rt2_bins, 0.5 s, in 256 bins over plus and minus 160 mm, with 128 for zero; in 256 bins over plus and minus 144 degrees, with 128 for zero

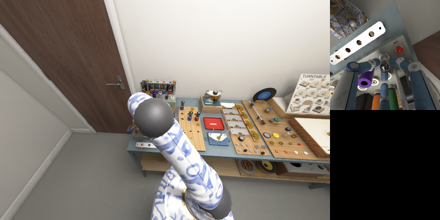R 420 332 961, 3 2 -100, 88 48 4, 24, tips 0 -21 146, 18 11 146, -16 8 145. Base. Head 3 48. Camera 19 156 1613, 67 4 -74, 5 -100 0

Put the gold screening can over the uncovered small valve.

0 128 128 141 128 128 128 207 128 128 129 128 128 128 128 129 128 128 128 128 128 128
